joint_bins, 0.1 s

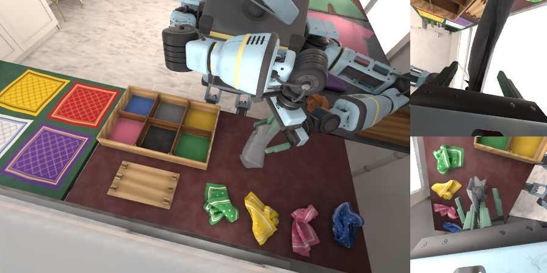R joints 130 -8 -82 70 107 -100 146, 431 122 343, -1 1 -100, -90 -43 1, 8. L joints 118 72 -108 135 -128 1 -150, 436 118 292, 44 -88 -19, 89 45 1, 89. Torso joints 445. Base. Camera 785 -43 793, -51 -4 -86, -22 97 9

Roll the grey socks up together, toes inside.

128 128 128 128 128 128 128 18 128 128 128 128 128 128 128 206 128 128 128 128
